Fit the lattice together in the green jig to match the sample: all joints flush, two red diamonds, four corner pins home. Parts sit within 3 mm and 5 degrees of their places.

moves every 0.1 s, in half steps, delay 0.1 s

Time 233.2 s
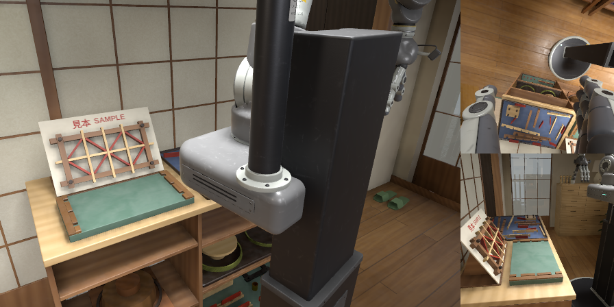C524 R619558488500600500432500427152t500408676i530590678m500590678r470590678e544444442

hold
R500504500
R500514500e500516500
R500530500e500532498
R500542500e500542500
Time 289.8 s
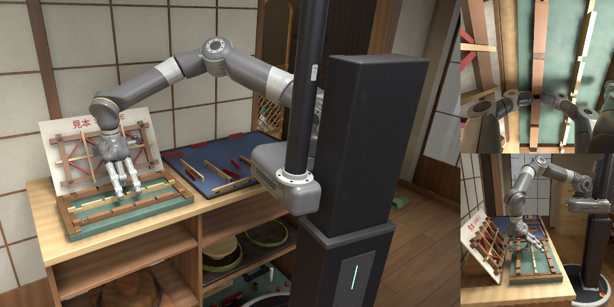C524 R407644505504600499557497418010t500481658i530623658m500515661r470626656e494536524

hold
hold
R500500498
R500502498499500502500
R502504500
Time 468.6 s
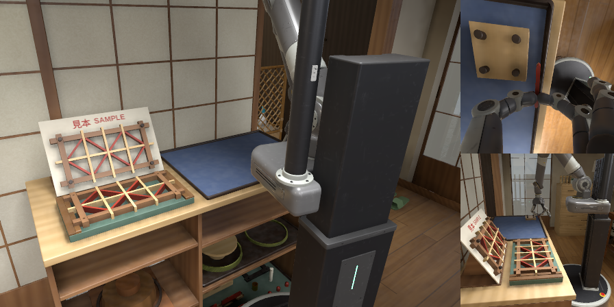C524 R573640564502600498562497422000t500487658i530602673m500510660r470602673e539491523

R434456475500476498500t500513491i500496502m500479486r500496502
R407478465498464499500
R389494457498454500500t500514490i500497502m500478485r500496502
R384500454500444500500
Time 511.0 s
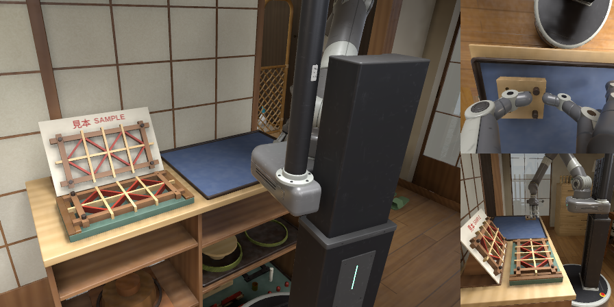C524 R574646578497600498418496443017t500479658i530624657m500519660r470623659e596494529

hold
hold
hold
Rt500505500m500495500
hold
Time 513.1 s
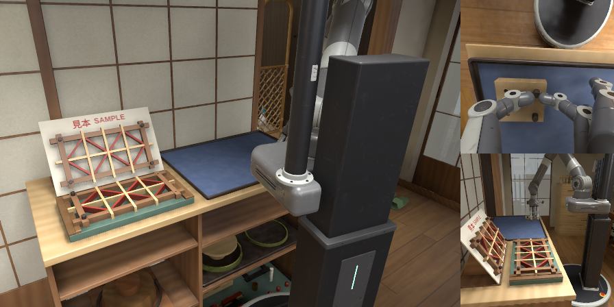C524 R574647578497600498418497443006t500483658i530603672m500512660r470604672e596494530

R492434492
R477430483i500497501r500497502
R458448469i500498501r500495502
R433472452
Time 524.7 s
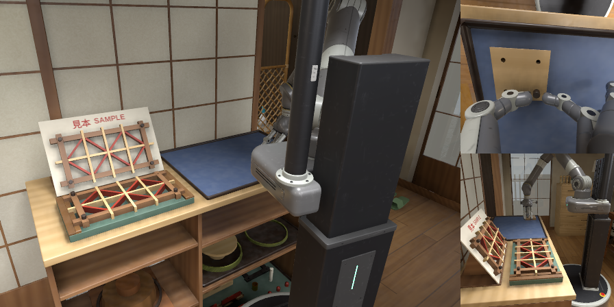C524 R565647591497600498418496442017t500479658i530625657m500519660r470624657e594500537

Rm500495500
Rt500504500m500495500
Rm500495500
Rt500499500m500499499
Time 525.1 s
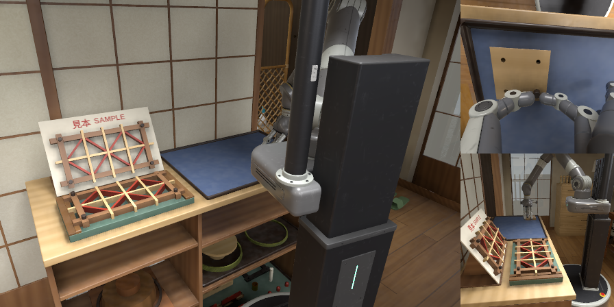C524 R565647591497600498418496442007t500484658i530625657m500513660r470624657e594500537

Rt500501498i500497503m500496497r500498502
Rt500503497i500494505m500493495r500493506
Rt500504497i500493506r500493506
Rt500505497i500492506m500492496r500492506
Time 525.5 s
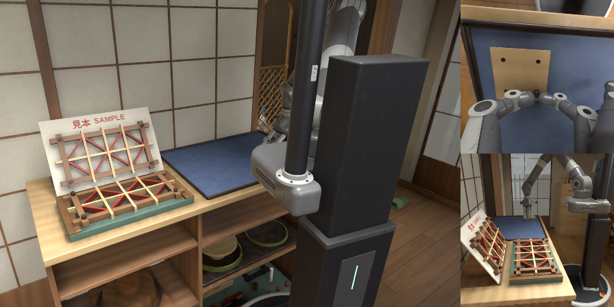C524 R565647591497600498418496442006t500483658i530622659m500513660r470622659e594500537

Ri500492506r500492506
Ri500492506r500492506
Ri500492505r500492505
R500492500i500492505r500492505
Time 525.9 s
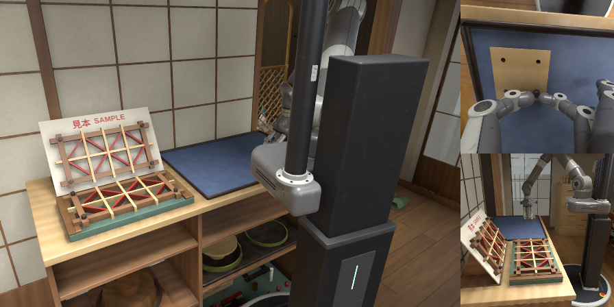C524 R565647591497600498418496442006t500483658i530613666m500512660r470612667e594500537

R500478500i500492505r500492505
R497456497i500492505m500493497r500492505
R490432494i500492504r500492504
R472430486e492462459
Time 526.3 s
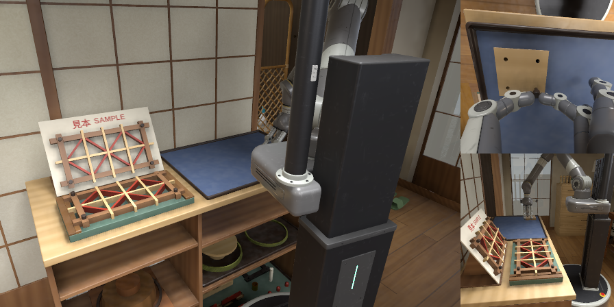C524 R565642590497600498418497442006t500483658i530603673m500512660r470603673e594497534

R449448475i500496502
R425472462i500497501r500497501
R404488453
R390498446
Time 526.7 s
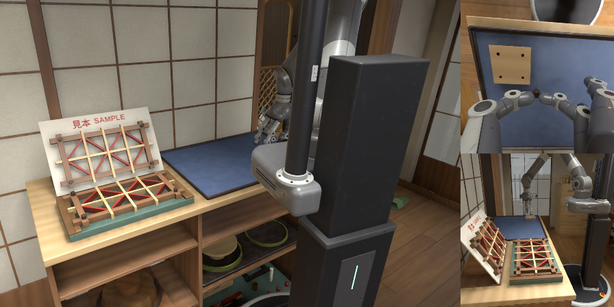C524 R554630585497600498418497443006t500483658i530596676m500512660r470596676e589490526

R388500443
R388500443
R389500442
R390500444
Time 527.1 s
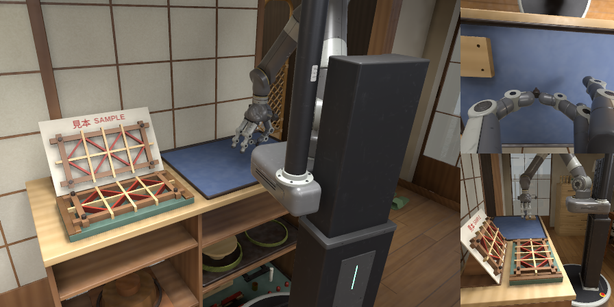C524 R530630573497600498418497443006t500483658i530595676m500512660r470595676e576487526

R388500445500500500500
R388500443
R388500443
R390500444
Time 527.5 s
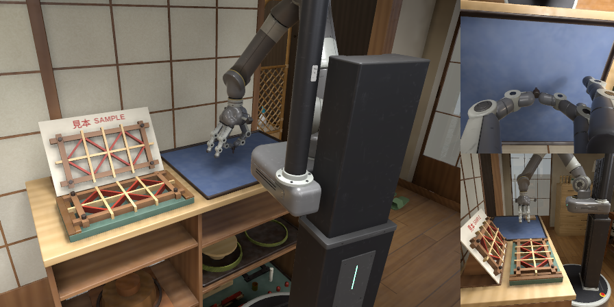C524 R505630560498600498418497443006t500483658i530595676m500512660r470595676e561487526

R390500444
R388500443e437518503
R388498443e435522503
R390500444
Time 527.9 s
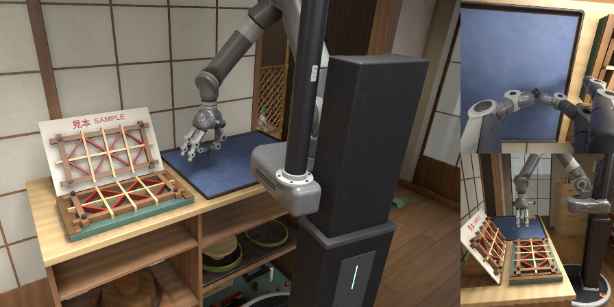C524 R479630548498600498418497443006t500483658i530595676m500512660r470595676e546490526

R388500443
R390500444
R392500446
R408502452
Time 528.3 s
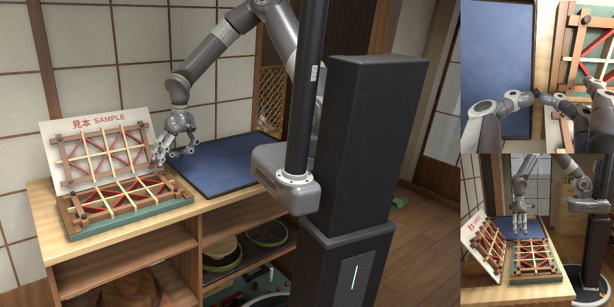C524 R455630536498600498418498443006t500483658i530595676m500512660r470595676e530496525

R427506462
R453512476
R477520489
R493518496
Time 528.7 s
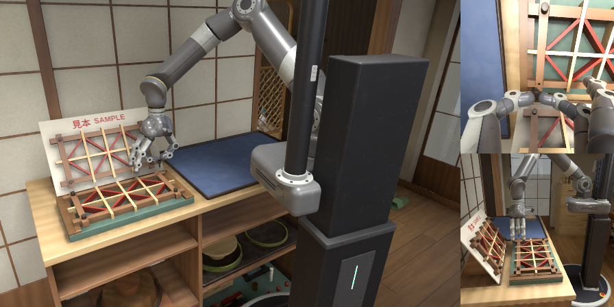C524 R438632527498600498418498443006t500483658i530595676m500512660r470595676e518503523

hold
R502500500
hold
hold
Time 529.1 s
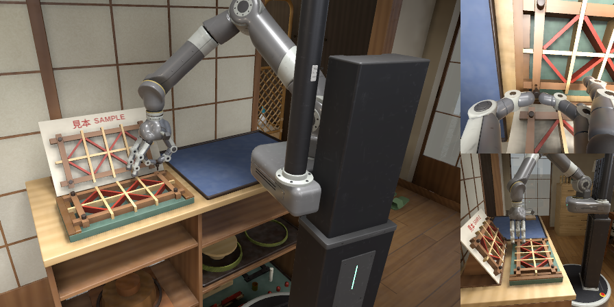C524 R437634527498600498418497443006t500483658i530595676m500512660r470595676e516504523

R500500500i500506497r500506497
hold
Ri500506497r500506497
Ri500506497r500506497
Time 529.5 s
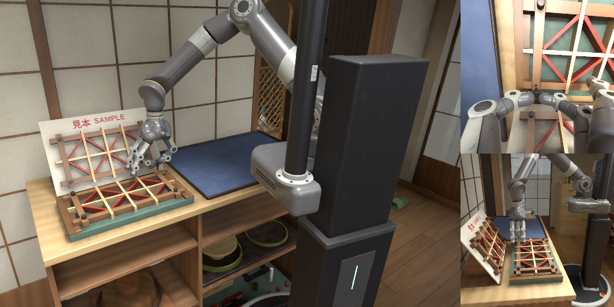C524 R437634527498600498418497443006t500483658i530600674m500512660r470600674e516504523

Ri500506497r500506497
Ri500506497r500506497
Ri500505497r500505497
Ri500505497r500505497
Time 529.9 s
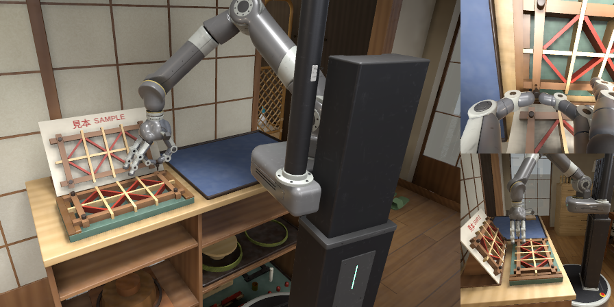C524 R437634527498600498418497443006t500483658i530607670m500512660r470606670e516504523

hold
hold
R500502500
R500506500
R500510500
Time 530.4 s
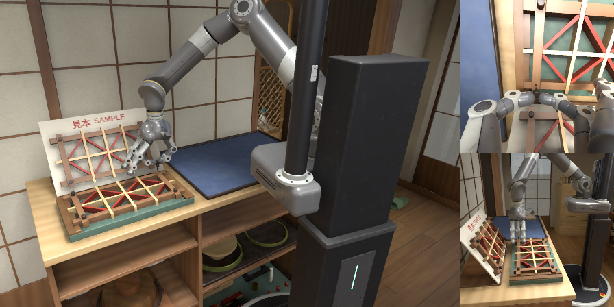C524 R437634527498600498418497443006t500483658i530610668m500512660r470610668e516504523

R500512500
R500510500
R500506502
R500506502
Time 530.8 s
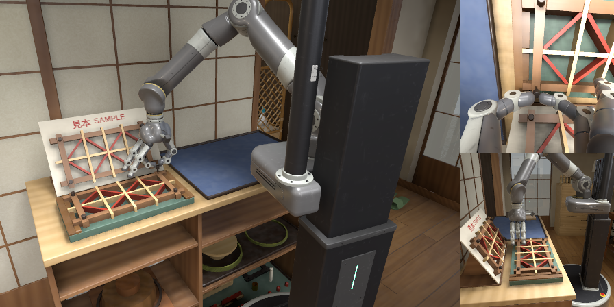C524 R437637527498600498418497443006t500483658i530610668m500512660r470610668e515505524

R500508500
R500510500
R502510500
R502510500
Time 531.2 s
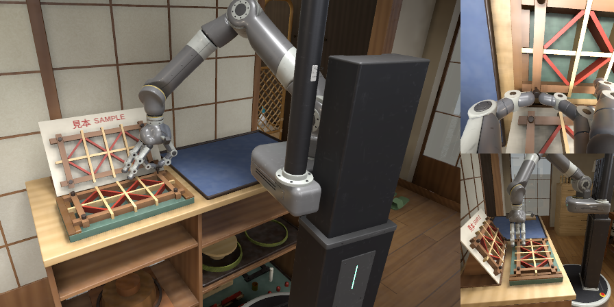C524 R437639527498600498418497443006t500483658i530610668m500513660r470610668e515506524

R500510500
R500510500
R500510500
R500508500
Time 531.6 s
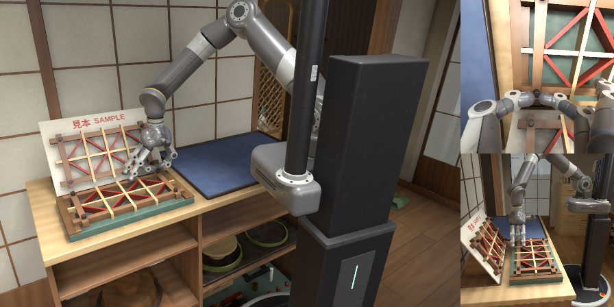C524 R437641527498600498418497443006t500483658i530610668m500513660r470610668e514507524

R500504500
hold
hold
Rt500502498i500503498m500496498r500503498
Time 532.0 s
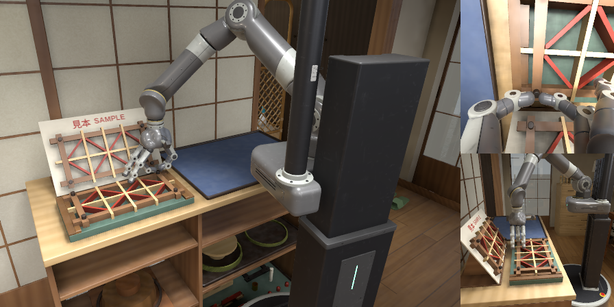C524 R437642527498600498418497443006t500483658i530610668m500513660r470610668e513508525

Rt500499500i500501500m500499500r500501500
Rt500498500i500499500m500502500r500499500
Rt500497500i500498501m500503500r500498501
Rt500496500i500499500m500506500r500499500
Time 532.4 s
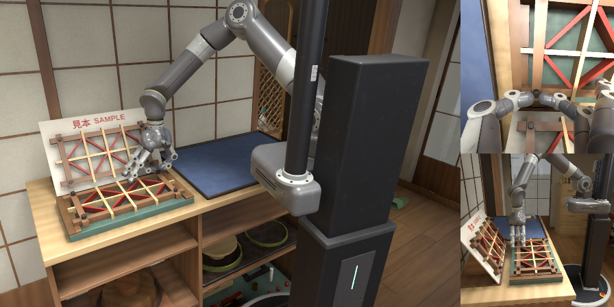C524 R437642527498600498418497443008t500482658i530610668m500513660r470610668e513508525

Rt500498500i500508495r500508495
Ri500511493r500511492
Ri500510492r500510492
Ri500506495r500505495
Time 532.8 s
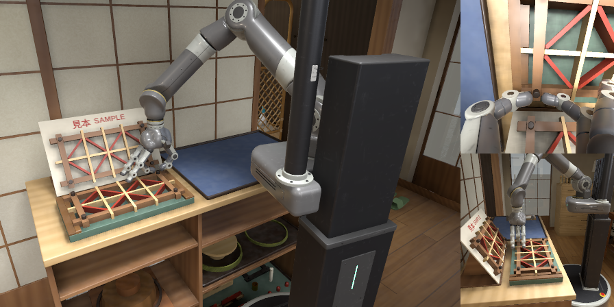C524 R437642527498600498418497443015t500480657i530620662m500518660r470619662e513508525

Ri500505496r500503497
Rr500503497
Rr500503497
hold
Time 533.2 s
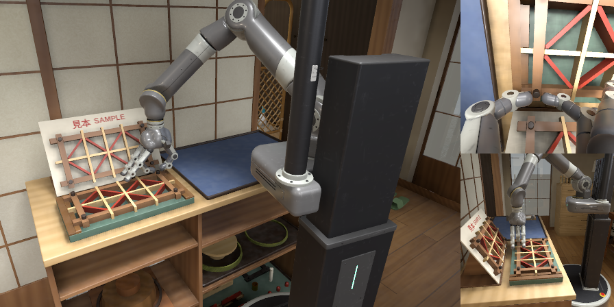C524 R437642527498600498418497443016t500479657i530624658m500518660r470616664e513508525

Rr500505496
hold
R500492500t500492501m500508500r500506495
R500478500t500488501m500512500r500505496
R504458499t500489500r500505496
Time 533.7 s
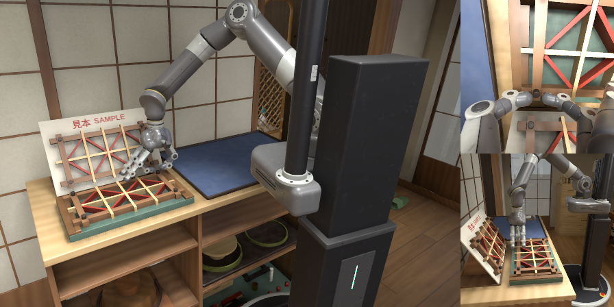C524 R437642527498600498418497443018t500478658i530624657m500520660r470620661e513508524

R508438498
R522422499t500497500
R543416500r500502498
R569416498501502498500
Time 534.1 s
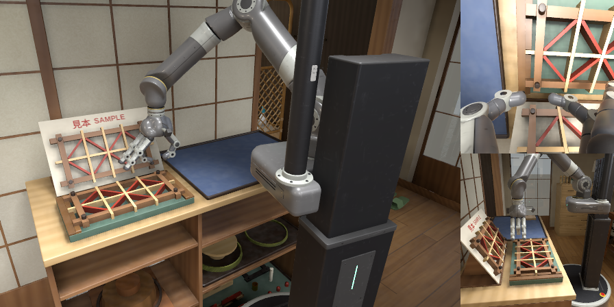C524 R439629527497600499418497443039t500468657i530624657m500530660r470623659e520500521

R592416497
R600424497501500496500
R596440498e580446456
R573462497499500494500
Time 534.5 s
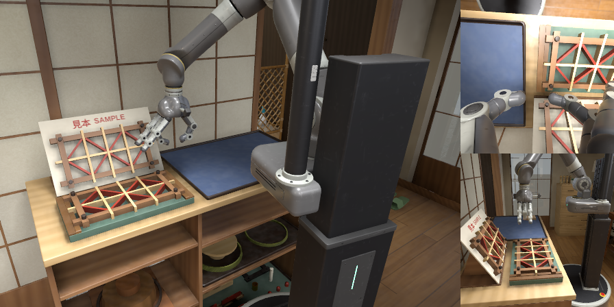C524 R455612526497600500418498443040t500467658i530624657m500530660r470623659e538484512

R549484499
R525496500
R510500500
hold
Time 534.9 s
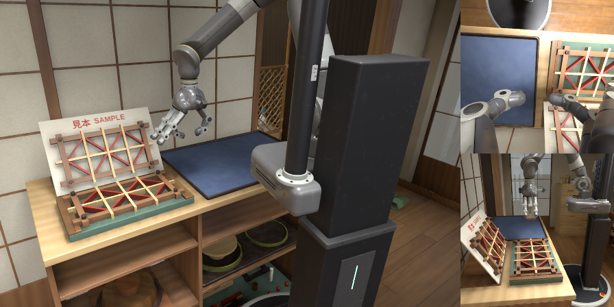C524 R469605525499600500418499443040t500467658i530624657m500530660r470623659e547478506

hold
hold
hold
R500500500
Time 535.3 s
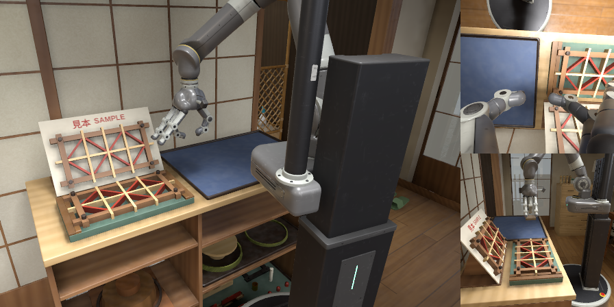C524 R469605525500600500418500443040t500467658i530624657m500530660r470623659e547478506

hold
hold
hold
hold
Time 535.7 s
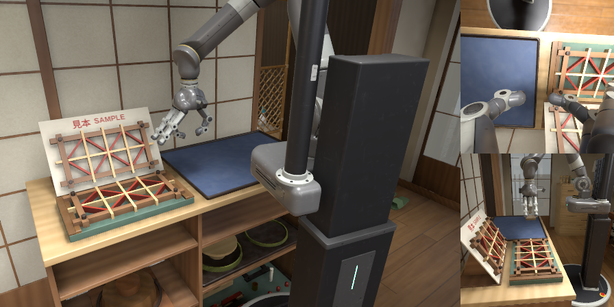C524 R469605525500600500418500443040t500467658i530624657m500530660r470623659e547478506

hold
hold
hold
hold
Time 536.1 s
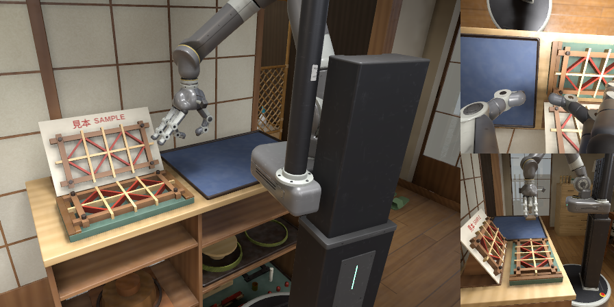C524 R469605525500600500418500443040t500467658i530624657m500530660r470623659e547478506

done
